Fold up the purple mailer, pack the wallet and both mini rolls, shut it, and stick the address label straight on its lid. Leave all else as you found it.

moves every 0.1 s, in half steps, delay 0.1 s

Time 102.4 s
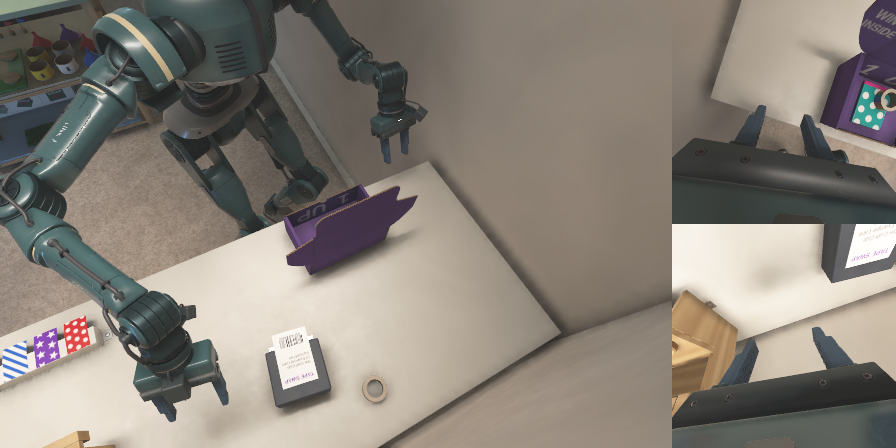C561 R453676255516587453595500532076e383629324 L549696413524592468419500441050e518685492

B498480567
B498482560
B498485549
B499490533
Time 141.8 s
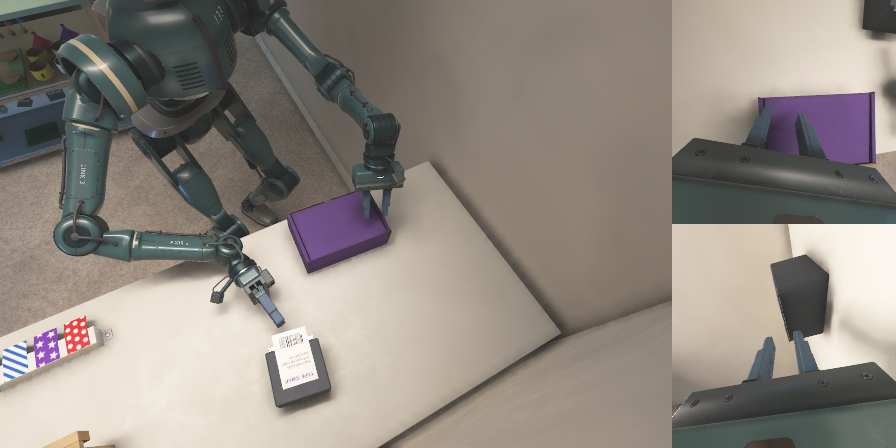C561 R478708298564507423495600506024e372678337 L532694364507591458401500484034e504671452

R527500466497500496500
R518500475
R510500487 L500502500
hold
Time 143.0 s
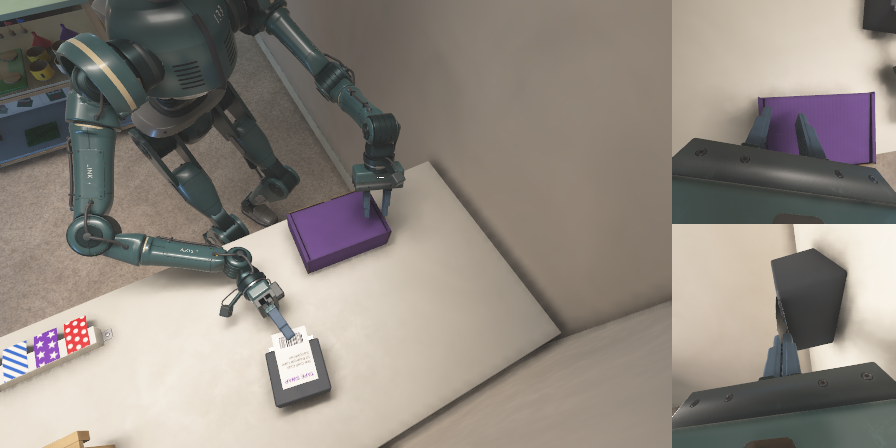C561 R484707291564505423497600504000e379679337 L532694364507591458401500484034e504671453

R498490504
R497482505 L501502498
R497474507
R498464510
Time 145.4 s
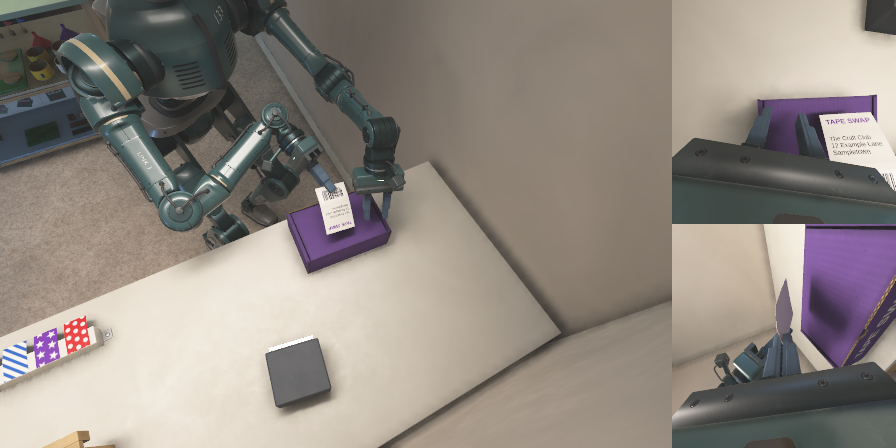C561 R505685373566535434475593525000e423676351 L533696363507591458401500483034e503671452

R504560506472498471500
R502536501483498481500 L501500498
hold
R500502500
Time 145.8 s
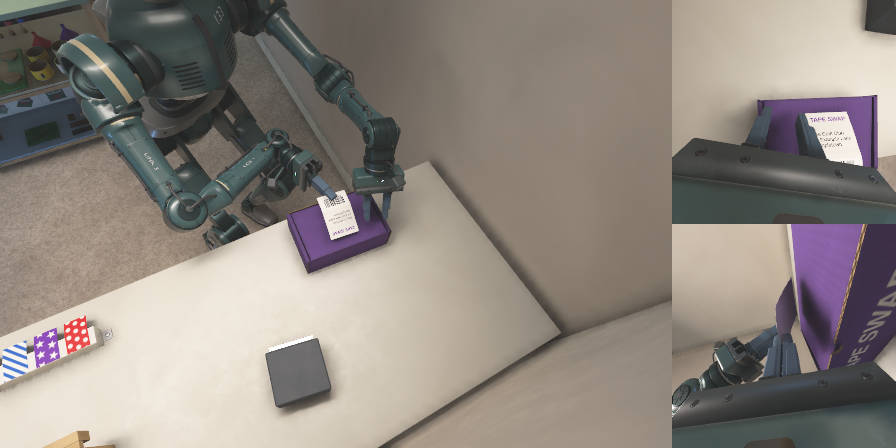C561 R506696375571510430493599507000e421682354 L533696363507591458401500483034e503671452

R500500500500500500500
hold
hold
R500508500 L475506488
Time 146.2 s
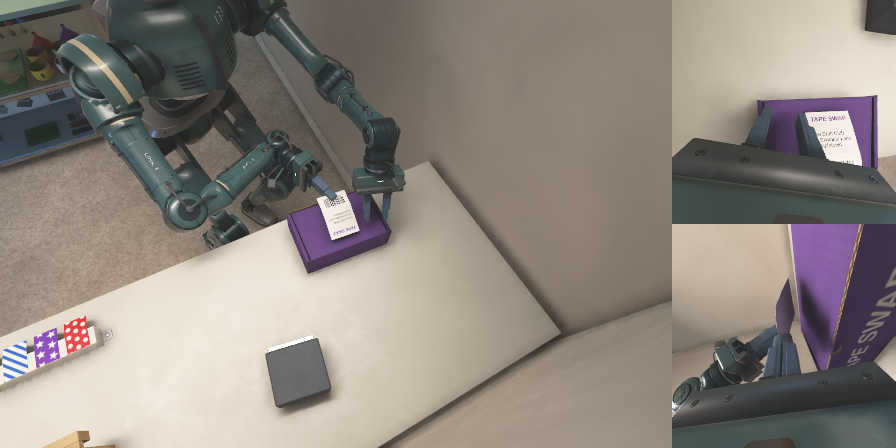C561 R506696375571510430493599507000e421682354 L533696363507591458401500483034e503671451

R498522499 L435514469
R497530501 L419532461
R497530501 L428552466500498500500
R499524502 L455554479
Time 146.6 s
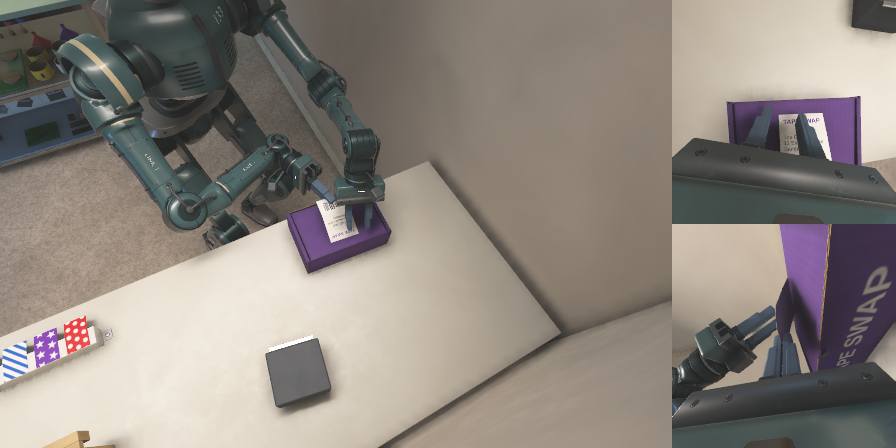C561 R505701375571510430493599507000e420684355 L520701357507591458401500483034e499674449

R499518502 L481538489
L496522498
R499504502 L500512500
L500510500
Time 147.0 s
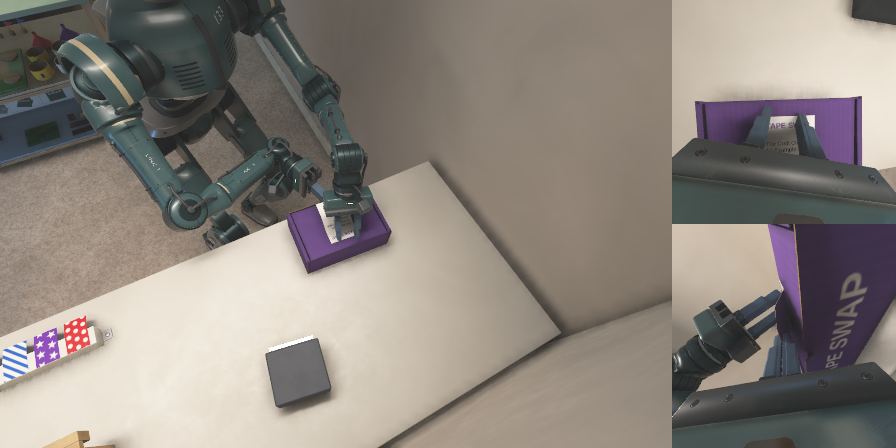C561 R505704375571510430493599507000e420685356 L516707355508591458402500483034e495678448

hold
hold
R502496501500500500512
R499494502 L500510500
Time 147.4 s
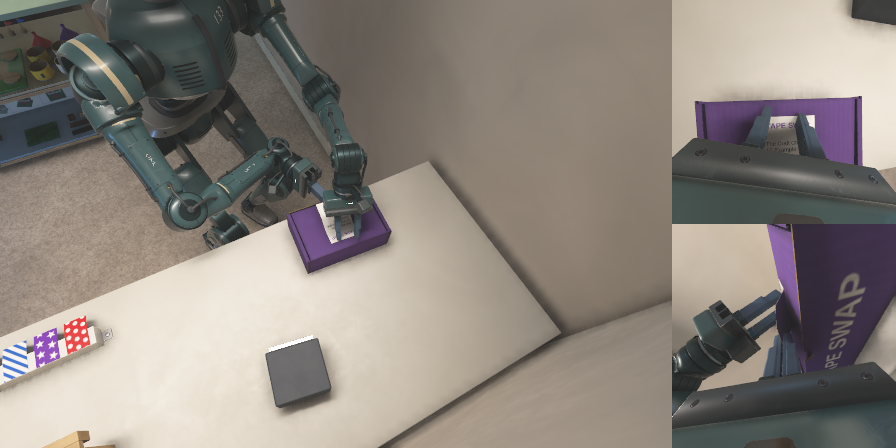C561 R505704375571510430493599507001e420685356 L516707355508590458402500483034e495678448

R495496506
R485498513
R473496525
R464496529501498503500e496502500
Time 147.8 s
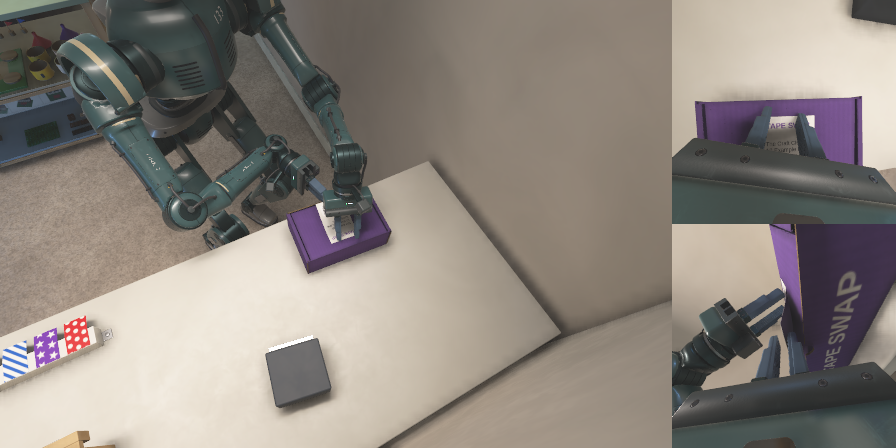C561 R503703377571510430493599507012e420686357 L516707355508590458402501483034e495678448

R455494510510496511500
R449490482517492519500
R445492467521490526500
R451496463523490526500
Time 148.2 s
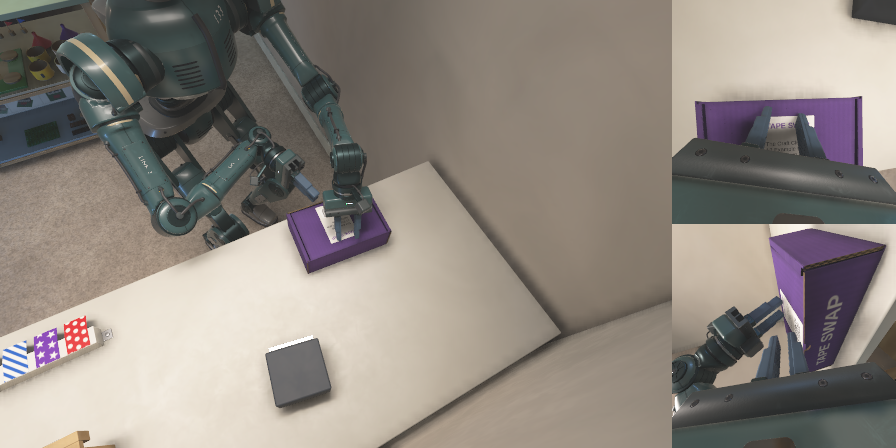C561 R493701378572523435483597515012e415685352 L516707355508590458402501483034e495678448

R465508457523492526500
R478520452521492526500
R491530467513496515500e466480473
R499532488505498504500
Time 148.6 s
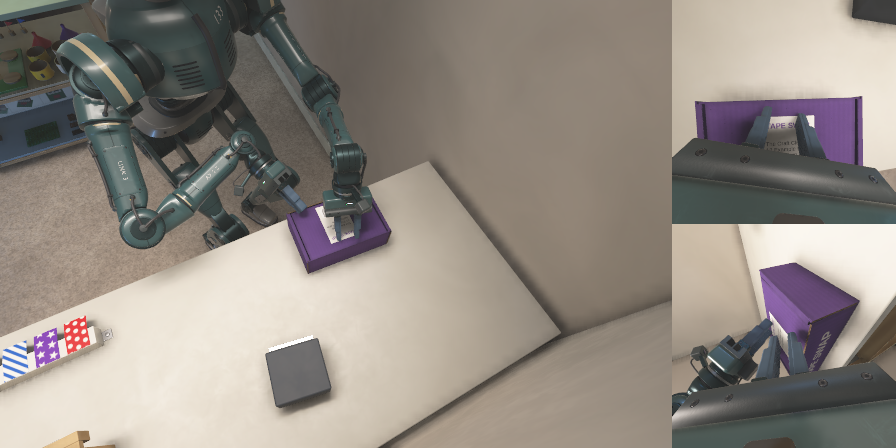C561 R486703369570546445464589528012e402680342 L516708354508590458402501483034e495678448

R501530498
R500526500 L498510504
R500526500 L492512521
L486512540
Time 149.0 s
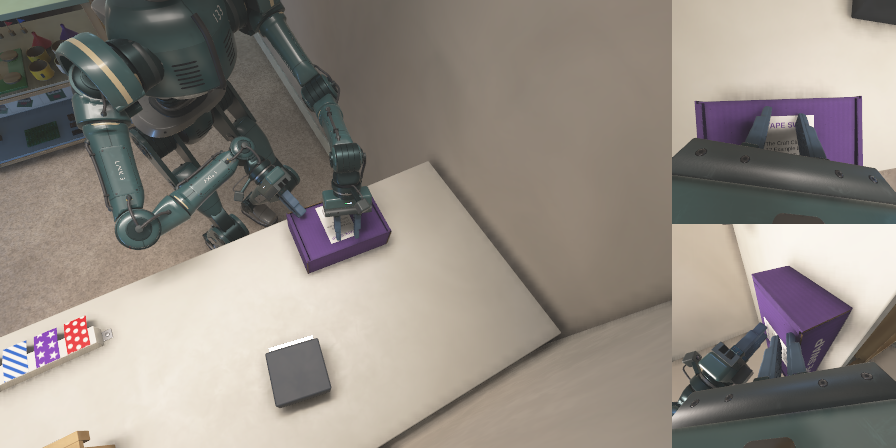C561 R486706369570545445465589528008e400679341 L516707355508590458401501483035e495678448

L481514553
L479514554
L480514552
L477514553
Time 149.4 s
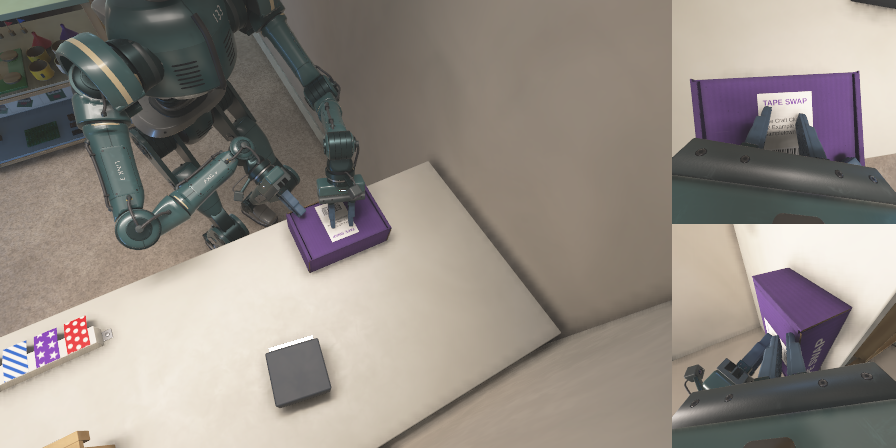C561 R486706369571544445465590528008e400680341 L512708364509590457401501483035e496685456

L479514554
L478516551
L483516545
L488516534
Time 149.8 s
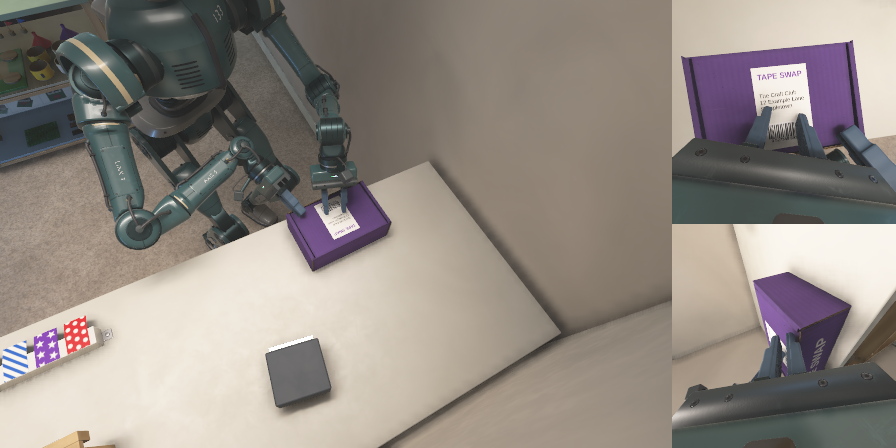C561 R486706369571545445465590528008e400680341 L507708374509589456401502483035e496691464

L493514519
L498514510
hold
hold
R497482488503502508508 L508480502
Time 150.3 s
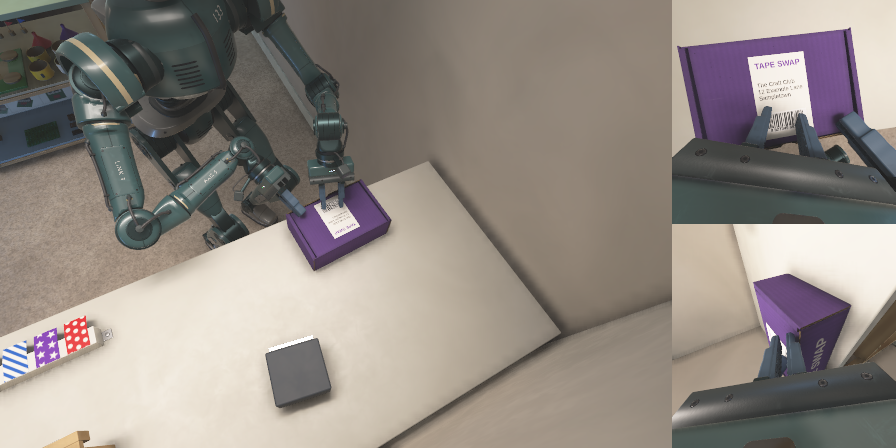C561 R486707369571545446465590528009e400680341 L506708377509590457401501483035e496693467

R491446482506504510521 L515446501505500503511
R481434475506504510500 L533432500
R473452474508504511520 L545446508500500500520
R471472468510504511500 L553466510
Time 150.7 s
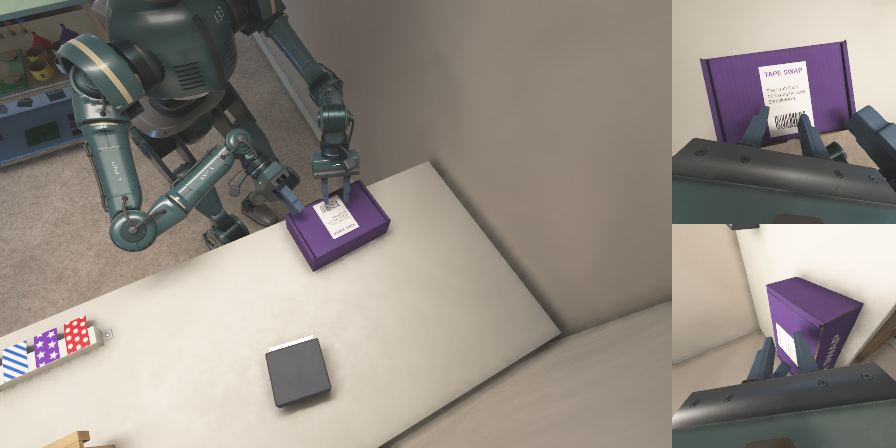C561 R483698366568550446461587531030e399675338 L509700377508591459401501483045e499688464

R471482468510504511517 L553474510499500502512
R471486468510504511500 L553478510
R471486468510504511517e471470482 L553478510500500500511
R470486470510504511500e470470484 L553480510
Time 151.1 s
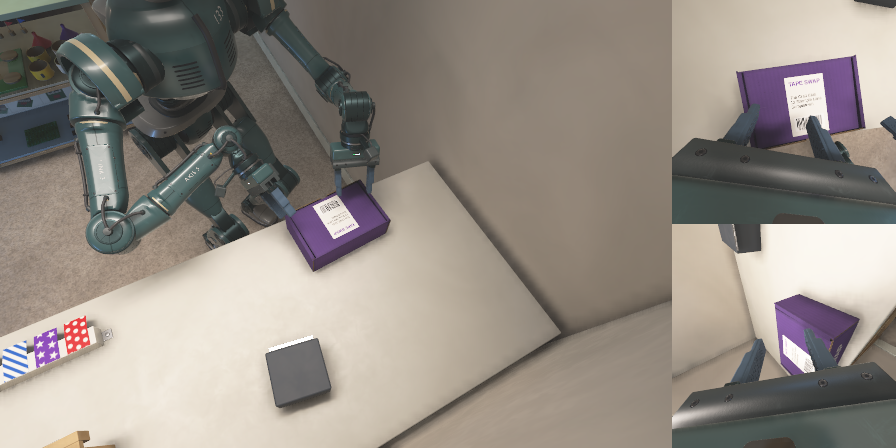C561 R477693360561560448455580539055e393670334 L521693379507591458401500483066e504683465

R470486470510504511517e467472485 L552480511500500500511
R470488470510504511500 L552480511
R471488468510504511517 L553480510501500498511
R471486468510504511500 L553480510
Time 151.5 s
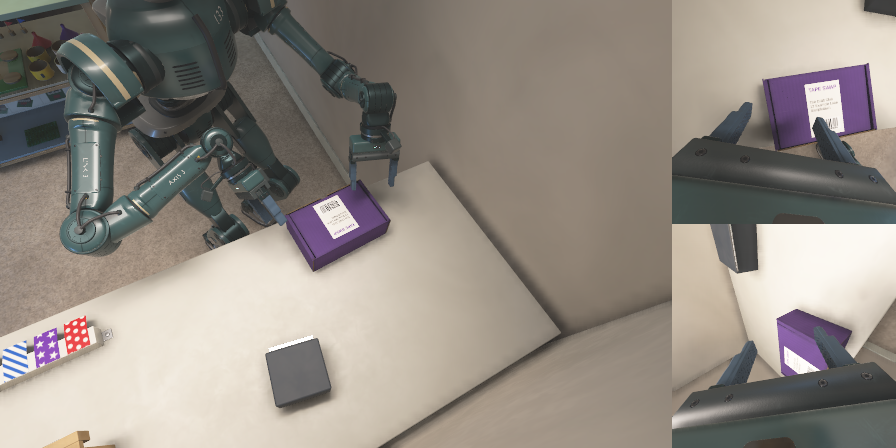C561 R471690353555568451450573546081e386664331 L532689382507591458401499483085e508678465

R470486470508504511511 L551480509498500499506
R474488475506504510500 L543484507
R484494483506504507500 L531488506
R491498491 L516494503
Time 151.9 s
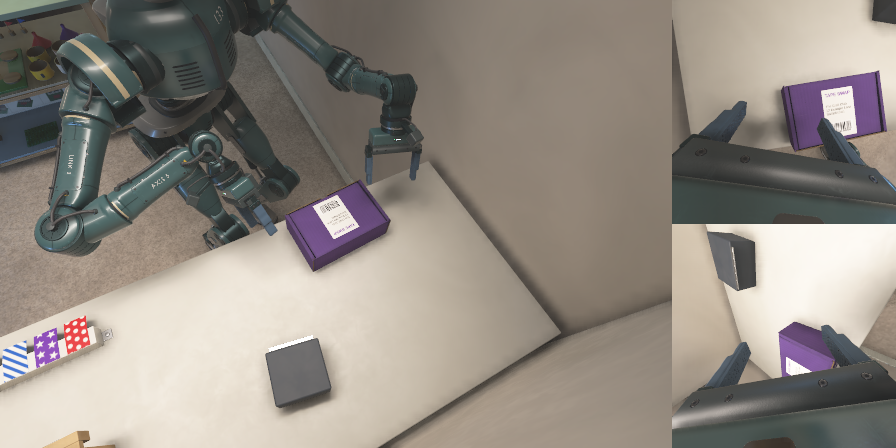C561 R465687347548575454446566552100e379659329 L542685383507590458401500483100e511673465

hold
hold
hold
hold
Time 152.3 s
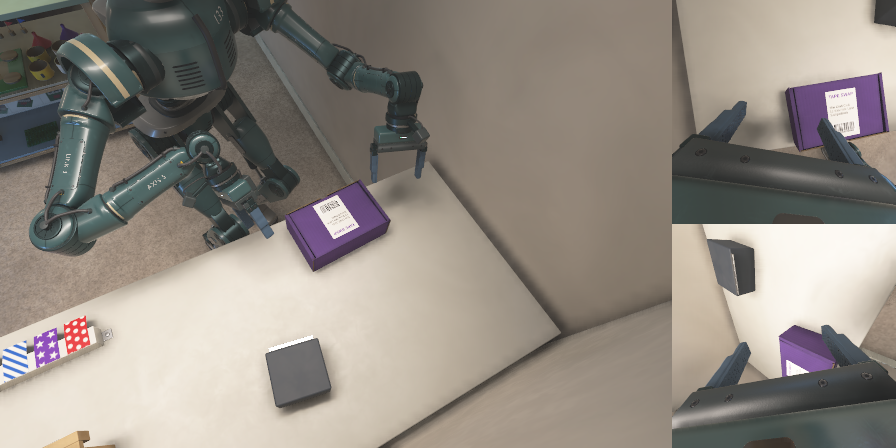C561 R463687346546576455445564554100e378658329 L544684384507590458401500483100e512671465

R500500500
hold
hold
hold
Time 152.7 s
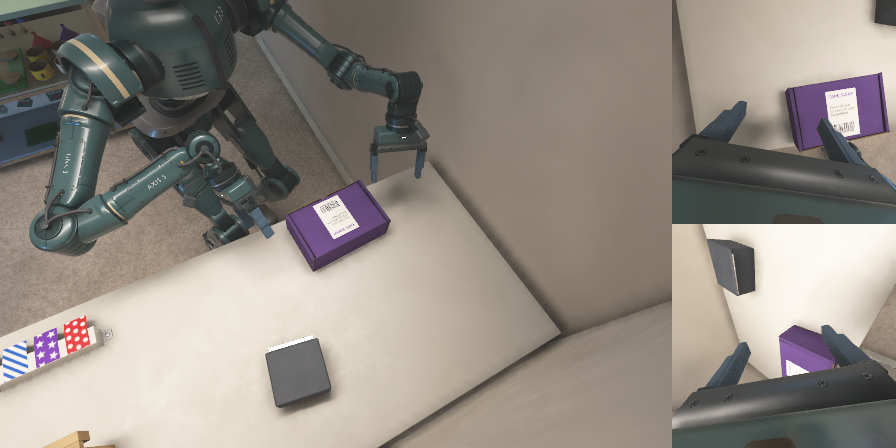C561 R463687346546576455445564554100e378659329 L544684384507590458401500483100e512672465

hold
hold
hold
hold
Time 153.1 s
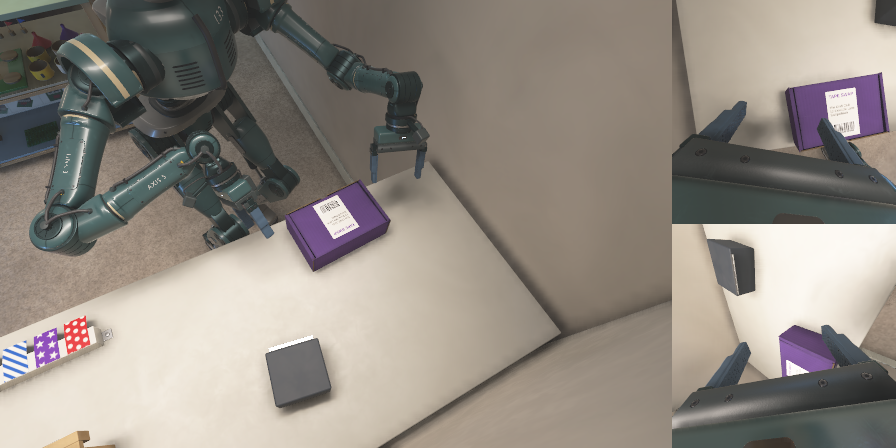C561 R463687346546576455445565553100e378658329 L544684384507590458401500483100e512672465

done
